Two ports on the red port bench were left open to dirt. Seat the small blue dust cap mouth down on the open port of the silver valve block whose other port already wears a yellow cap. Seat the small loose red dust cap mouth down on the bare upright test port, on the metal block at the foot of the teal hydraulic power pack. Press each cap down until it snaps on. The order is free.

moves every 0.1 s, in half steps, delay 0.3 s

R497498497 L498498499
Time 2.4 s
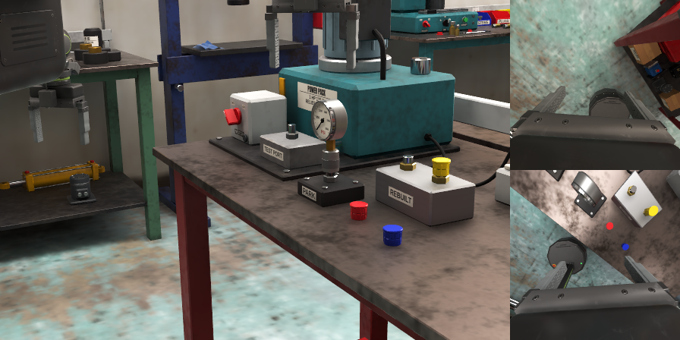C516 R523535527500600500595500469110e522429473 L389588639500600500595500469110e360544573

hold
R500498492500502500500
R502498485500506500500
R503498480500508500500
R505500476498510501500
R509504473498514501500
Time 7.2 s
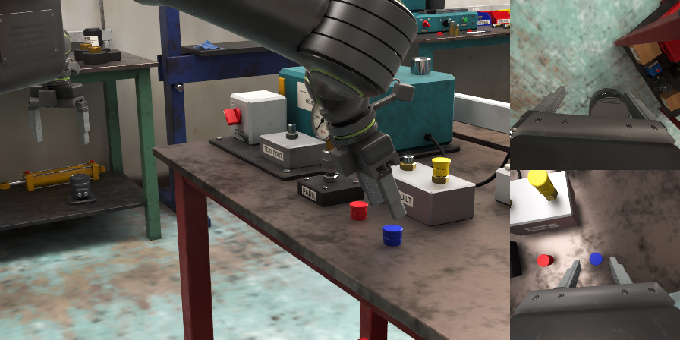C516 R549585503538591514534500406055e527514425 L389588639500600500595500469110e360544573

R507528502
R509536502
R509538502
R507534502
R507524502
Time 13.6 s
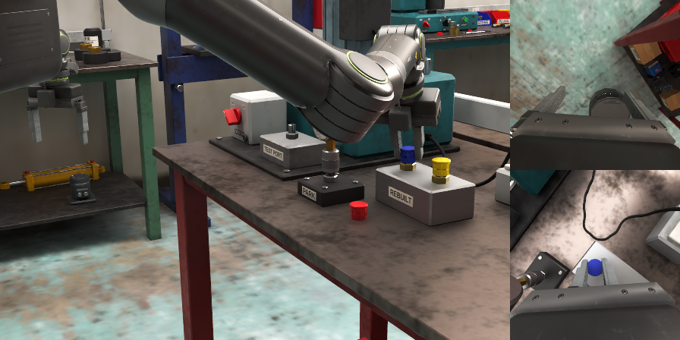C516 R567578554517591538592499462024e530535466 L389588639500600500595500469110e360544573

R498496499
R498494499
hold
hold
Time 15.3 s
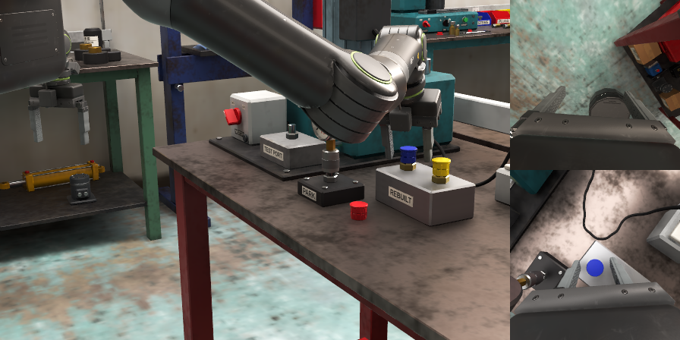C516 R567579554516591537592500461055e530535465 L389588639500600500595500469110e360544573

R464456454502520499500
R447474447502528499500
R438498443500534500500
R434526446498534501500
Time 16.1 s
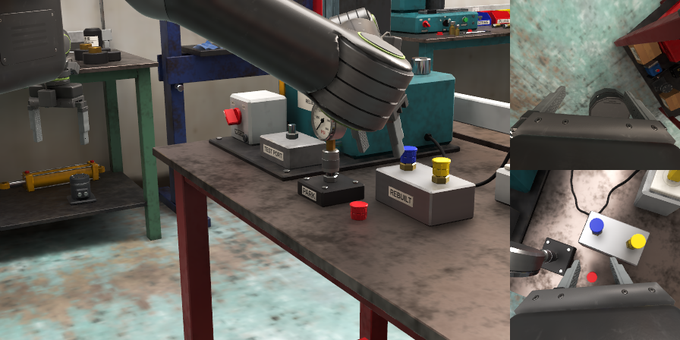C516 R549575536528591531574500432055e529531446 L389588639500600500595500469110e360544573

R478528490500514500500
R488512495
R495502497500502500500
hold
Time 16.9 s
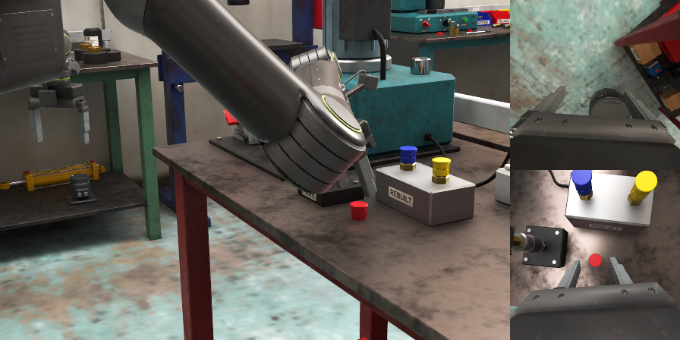C516 R541586532533591525560500420055e518545445 L389588639500600500595500469110e360544573

R506536505
R506532505499500498500
R503524503
R500510500
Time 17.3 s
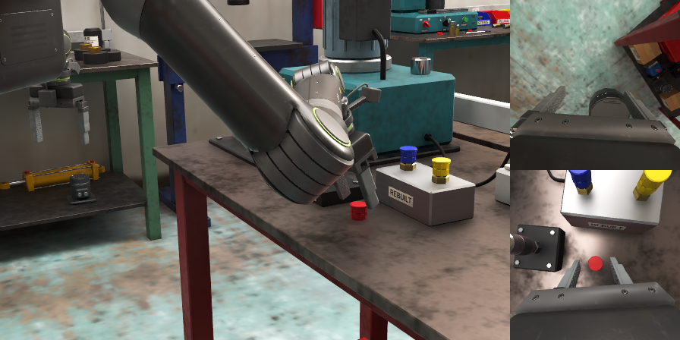C516 R543593533532591525560500420055e514549447 L389588639500600500595500469110e360544573

R499502498
hold
hold
R498496499500500500460
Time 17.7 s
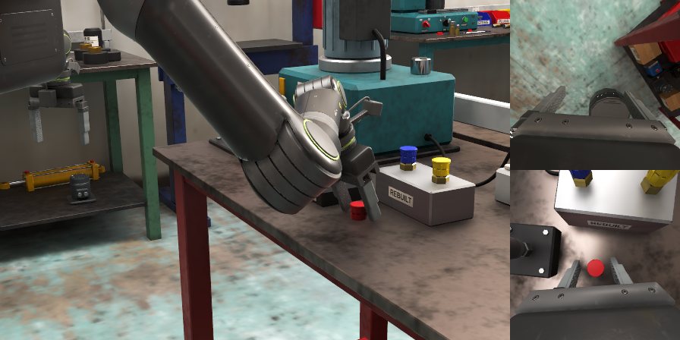C516 R544597534533591524560500420055e512552448 L389588639500600500595500469110e360544573

R498496499500500500460
R498498499500500500460
R498498499500500500460
R498498499500500500463
hold
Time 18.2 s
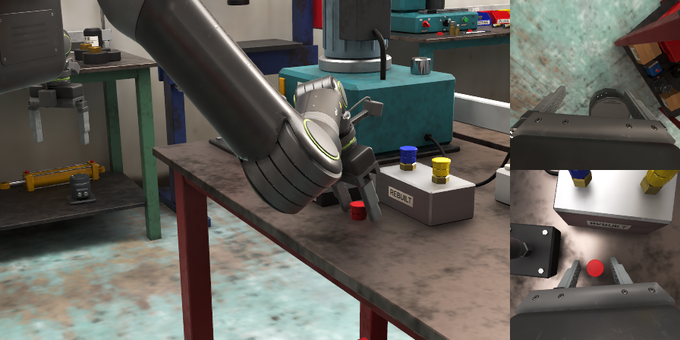C516 R544597533533591524560500420044e512551448 L389588639500600500595500469110e360544573

R498494499
R498476499
R499454498500498500500
R500430500501494502500
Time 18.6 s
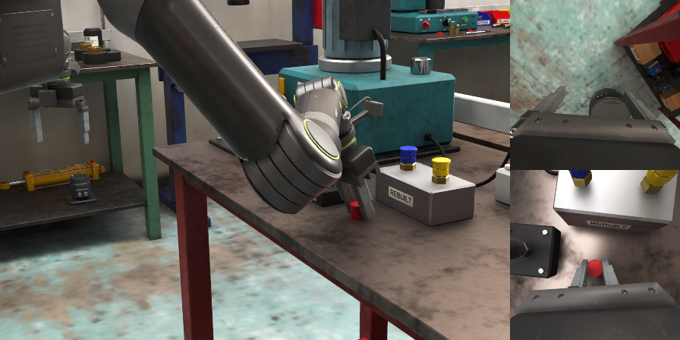C516 R544597533533591524560500420025e512551448 L389588639500600500595500469110e360544573

R498410501499490502500
R499396502498486501500
R498392507500484500500
R496392516501484502500
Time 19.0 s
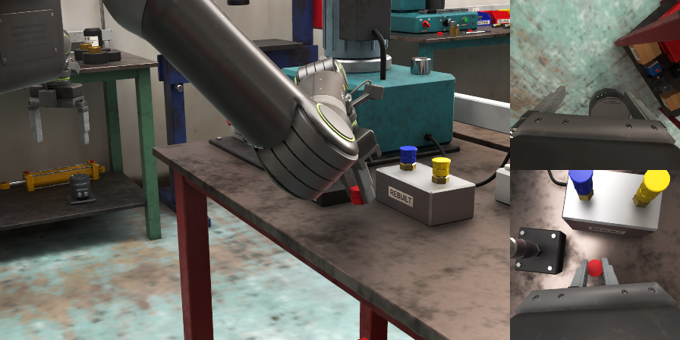C516 R544585534531592525562500422025e522541447 L389588639500600500595500469110e360544573

R495394526499484502500
R492402544500484500500
R489414562501484498500
R485432579501484498500
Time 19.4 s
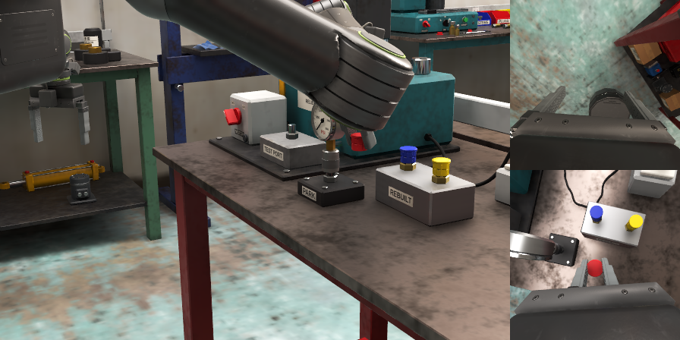C516 R544562536528592528571500430025e535521450 L389588639500600500595500469110e360544573

R481452593503484497500
R475472601503486497500
R469486603503486497500
R465498602505486496500
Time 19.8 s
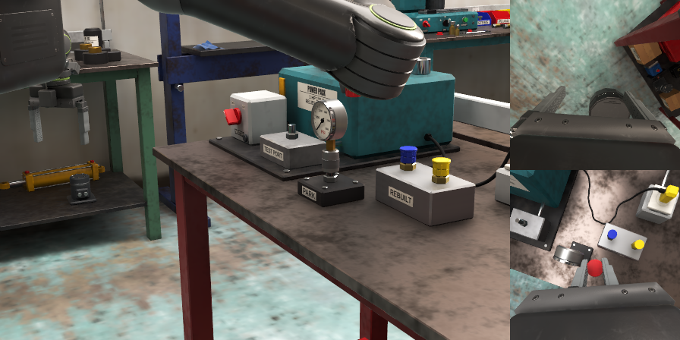C516 R542545552524592532579500439025e535527472 L389588639500600500595500469110e360544573

R462510600505486496500
R459522597503486497500
R458530593501486498500
R460536593502488499500
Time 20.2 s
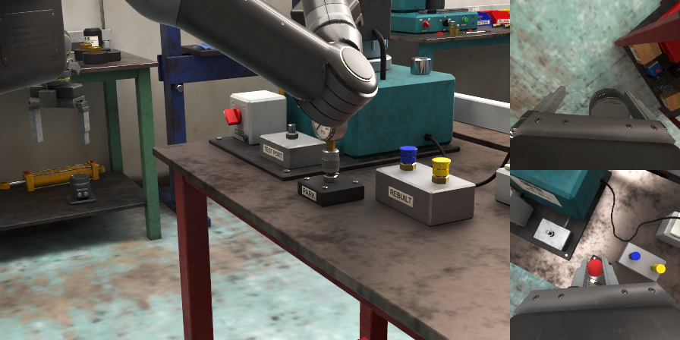C516 R536543572522591536585500447025e526537493 L389588640500600500595500469110e360544573

R462542592500492500500
R465546587498494501500
R466548585498494501500
R470552577498494501500
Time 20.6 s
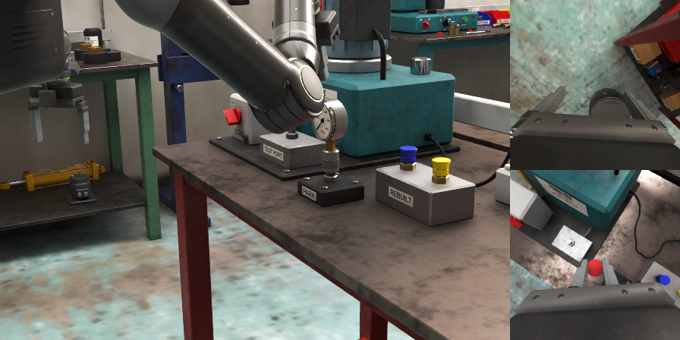C516 R527550596518590539590500457025e506543517 L389588640500600500595500469110e360544573

R477552563498496501500
R486546537
R496536514
R500520500
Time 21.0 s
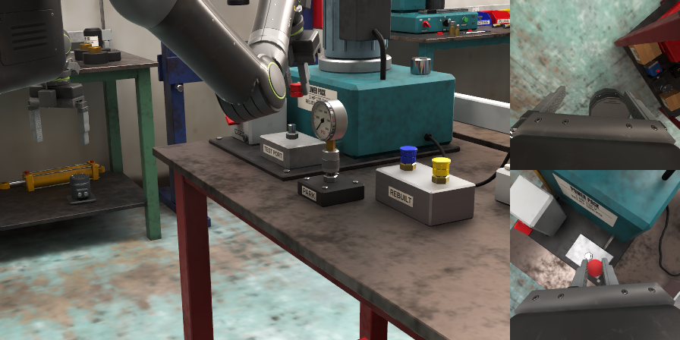C516 R520560613516591537592500461025e497541527 L389588640500600500595500469110e360544573

hold
R501500498
hold
hold
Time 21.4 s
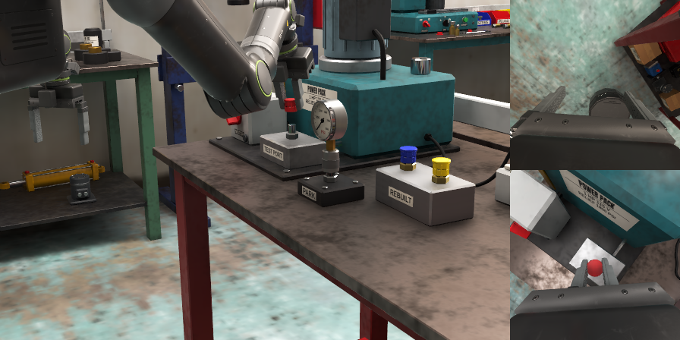C516 R518568619515591537592500462025e493541530 L389588640500600500595500469110e360544573

hold
hold
R501498496
hold
R499498496
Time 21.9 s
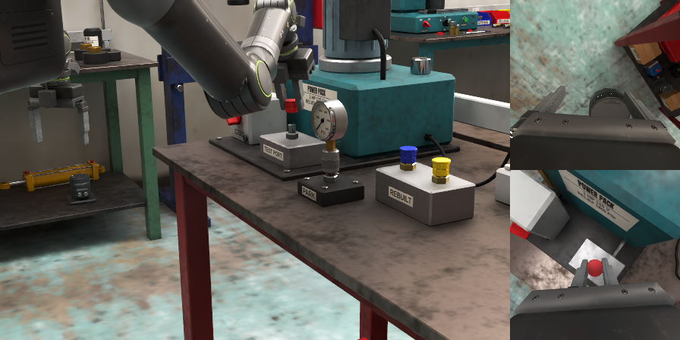C516 R519568619515591537592500462025e494541530 L389588640500600500595500469110e360544573

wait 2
R497512497
R497526497
R499528496500498500500
R499520496
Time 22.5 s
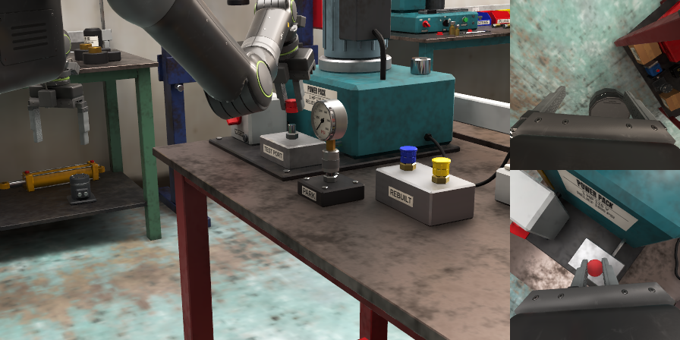C516 R519568619515591537592500462025e493541530 L389588640500600500595500469110e360544573

R499516496
R498514499
hold
hold
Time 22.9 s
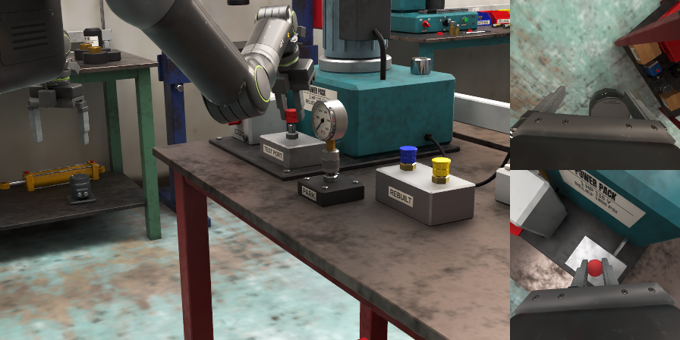C516 R519574618515592537593500462025e493543528 L389588640500600500595500469110e360544573

R499498496
hold
hold
R499504498
R499512498
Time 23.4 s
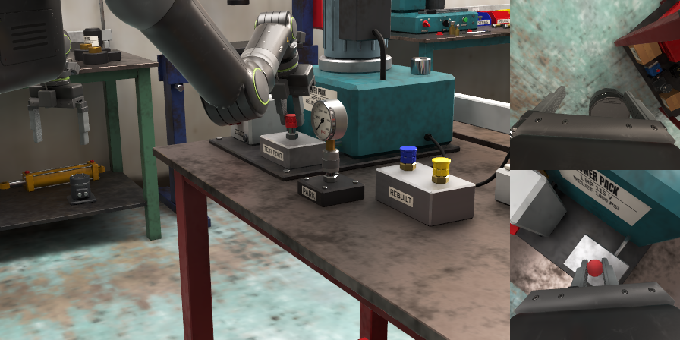C516 R519576618515592537593500462025e492544528 L389588640500600500595500469110e360544573

R497518497
R497522497
R499528496
R499532496
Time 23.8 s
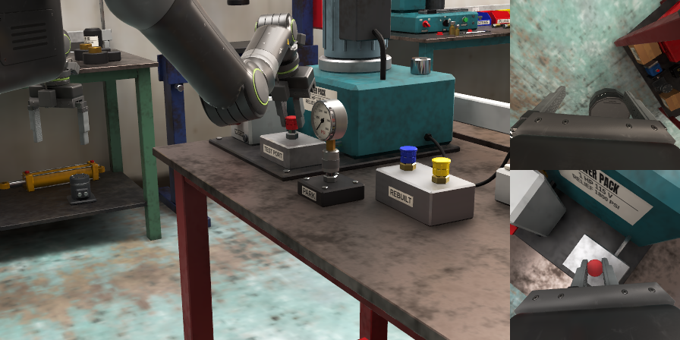C516 R519577618516591538593500462025e492544528 L389588639500600500595500469110e360544573

R499532496
hold
hold
hold
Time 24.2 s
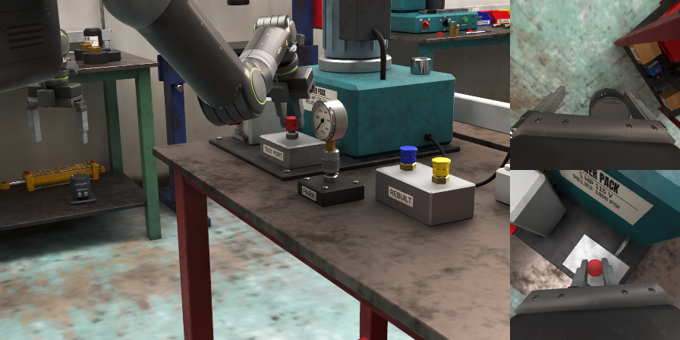C516 R519577618516591539593500462025e492544528 L389588639500600500595500469110e360544573

R499522496
R499514496
R499506496
R499500496
R499498496500500500500
R497496497
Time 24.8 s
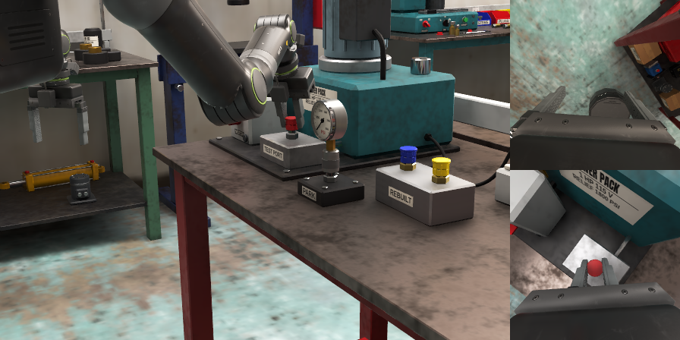C516 R519577618516591538593500463025e492544528 L389588640500600500595500469110e360544573

hold
hold
R497496497501500502500
R497496497501500502530
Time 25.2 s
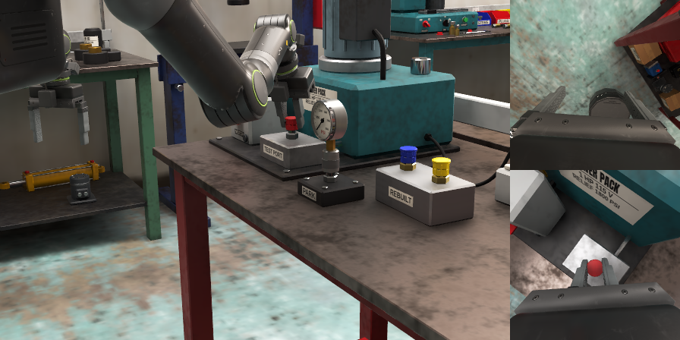C516 R519577618516591538593499462025e492544528 L389588640500600500595500469110e360544573

R499498496
R499502496
hold
hold
hold
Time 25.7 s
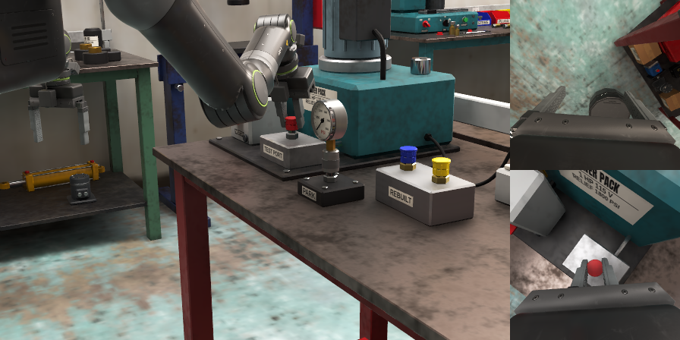C516 R519577618516591538593500462039e492544528 L389588640500600500595500469110e360544573

hold
hold
R498498499
hold
R498498499
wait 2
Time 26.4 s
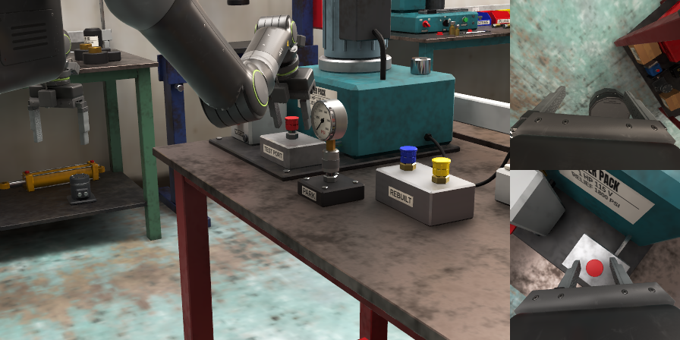C516 R519578618515591538593500462055e492544528 L389588640500600500595500469110e360544573

R496478493
R492456488501500498500
R489434482503500497500
R482420474506500498500
R475420457506498498500
R473436443502496499500
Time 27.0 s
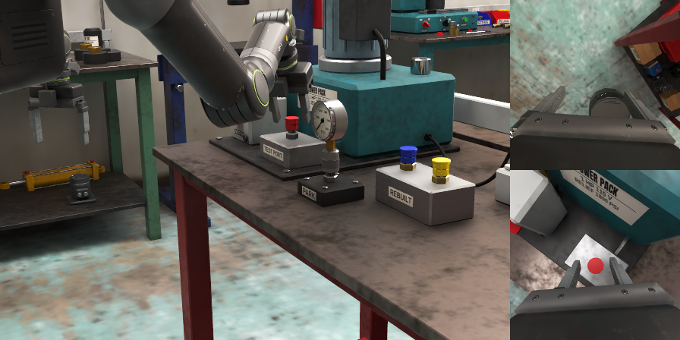C516 R518573617516591538593500462055e492544528 L389588640500600500595500469110e360544573

R483462449496498501500
R496482464492502502500
R501494481492504502500
hold
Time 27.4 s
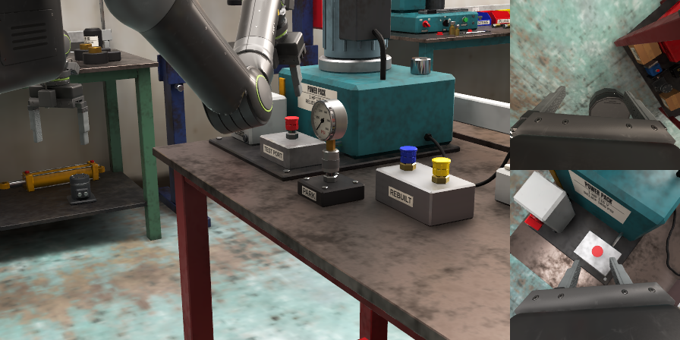C516 R513556608516590541593500464055e494547523 L389588639500600500595500469110e360544573

hold
hold
hold
hold
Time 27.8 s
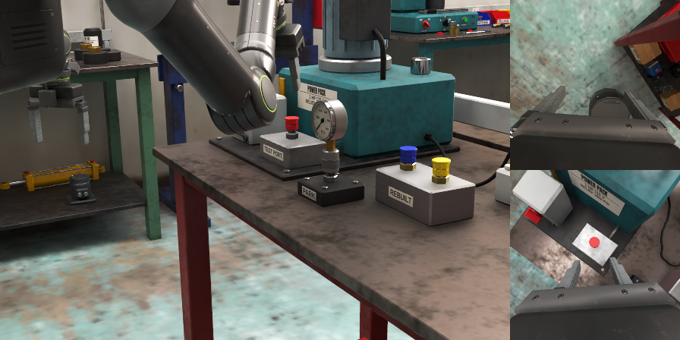C516 R513555605516591537593499462055e495546524 L389588640500600500595500469110e360544573

hold
hold
hold
hold
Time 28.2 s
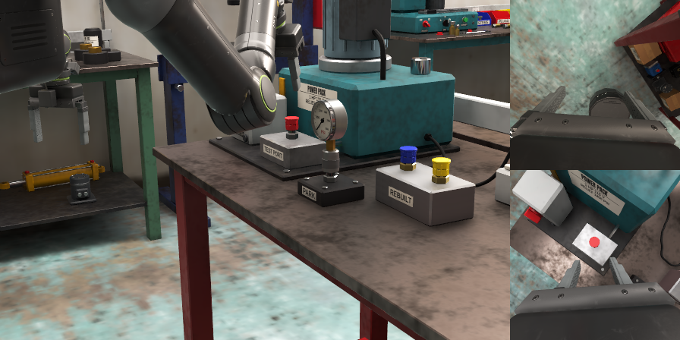C516 R513555604516591537593499462055e495546524 L389588640500600500595500469110e360544573

hold
hold
hold
hold
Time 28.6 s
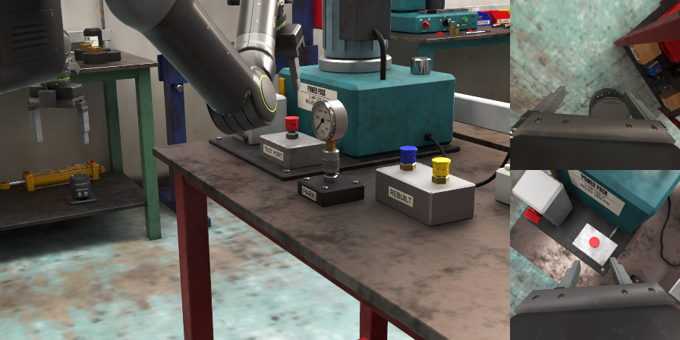C516 R513555604516591537593499462055e495546524 L389588640500600500595500469110e360544573

done
